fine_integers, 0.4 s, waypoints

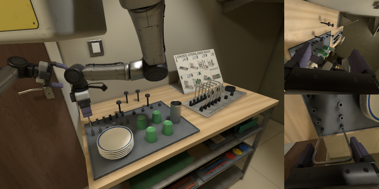R 188 79 139, 1 0 -100, -76 -65 -1, 85. L 277 248 266, 65 -61 -45, 24 -39 89, 94. Base. Camera -270 -334 474, 86 25 -45, 25 -97 -6
18832,7905,13938,-28485,13107,-71,8463,27661,24823,26580,19595,7157,5850,9400,0,0,0

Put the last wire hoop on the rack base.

21712,1531,17759,-28726,12800,-57,7466,27679,24825,26624,19598,7158,5850,9400,-4,2,-1
